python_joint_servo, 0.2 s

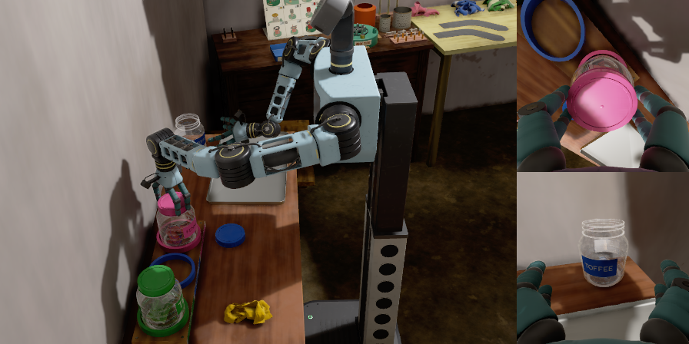R joints 50 70 -115 97 -53 -67 -122, 485 -424 98, 96 -21 -18, -21 -98 -1, 112, tips 19 -81 121, 19 81 121, -19 81 122, -19 -81 122. L joints 82 17 -94 63 -94 81 1, 568 93 177, 0 0 -100, 71 -71 0, 83, tips 19 48 131, 19 -50 131, -19 -51 131, -19 49 132. Torso joints 876. Base. Camera 204 1458 1272, 6 -81 -59, -100 -3 -6
right.servo_j([0.880, 1.214, -2.004, 1.699, -0.933, -1.169, -2.138])
right.gripper.move(0.112)
right.move_thumb(0.019, -0.081, 0.121)
right.move_index(0.019, 0.081, 0.121)
right.move_middle(-0.019, 0.081, 0.122)
right.move_ring(-0.019, -0.081, 0.122)
left.servo_j([1.436, 0.305, -1.634, 1.101, -1.639, 1.418, 0.021])
left.gripper.move(0.083)
left.move_thumb(0.019, 0.048, 0.131)
left.move_index(0.019, -0.050, 0.131)
left.move_middle(-0.019, -0.051, 0.131)
left.move_ring(-0.019, 0.049, 0.132)
torso.move(0.876)
base.move(0.000, 0.000, 0.000)

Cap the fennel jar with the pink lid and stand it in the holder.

right.servo_j([0.881, 1.215, -2.003, 1.699, -0.933, -1.168, -2.138])
right.move_ring(-0.019, -0.081, 0.121)
left.servo_j([1.432, 0.303, -1.636, 1.098, -1.641, 1.415, 0.026])
left.gripper.move(0.073)
left.move_thumb(0.019, 0.049, 0.131)
left.move_index(0.019, -0.051, 0.131)
left.move_middle(-0.019, -0.052, 0.131)
left.move_ring(-0.019, 0.050, 0.132)
